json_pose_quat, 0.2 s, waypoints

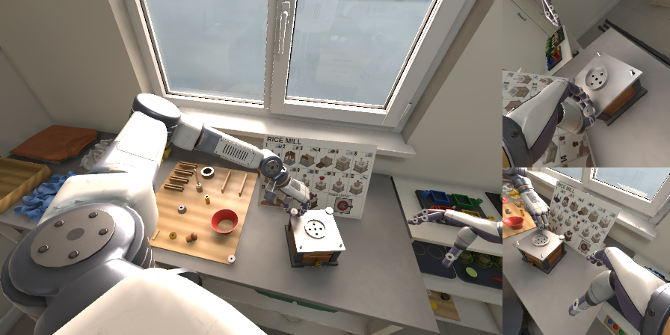R 632 -102 223, -34 26 -90, 61 79 0, 96, tips 15 -12 123, 21 106 124, 4 106 125, -13 107 122, -28 104 102. L 532 242 129, 0 0 -100, -55 84 0, 18, tips 16 -30 124, 24 -64 125, 6 -63 125, -10 -43 56, -22 -42 51. Base. Camera 110 56 754, 53 49 -69, 68 -74 0
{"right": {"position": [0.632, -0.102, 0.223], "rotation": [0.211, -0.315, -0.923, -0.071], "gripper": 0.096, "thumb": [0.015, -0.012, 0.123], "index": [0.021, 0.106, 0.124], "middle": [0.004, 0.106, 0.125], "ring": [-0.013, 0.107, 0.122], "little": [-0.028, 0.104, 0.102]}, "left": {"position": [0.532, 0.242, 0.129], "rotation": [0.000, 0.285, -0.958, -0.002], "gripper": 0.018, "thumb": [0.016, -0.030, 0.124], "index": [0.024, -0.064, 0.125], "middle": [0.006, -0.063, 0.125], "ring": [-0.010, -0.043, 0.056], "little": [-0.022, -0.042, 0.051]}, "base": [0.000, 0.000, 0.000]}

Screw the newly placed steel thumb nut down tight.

{"left": {"rotation": [0.000, 0.190, -0.982, -0.002], "gripper": 0.003, "thumb": [0.016, -0.039, 0.122], "index": [0.023, -0.059, 0.124], "middle": [0.006, -0.059, 0.123], "ring": [-0.010, -0.042, 0.056]}}
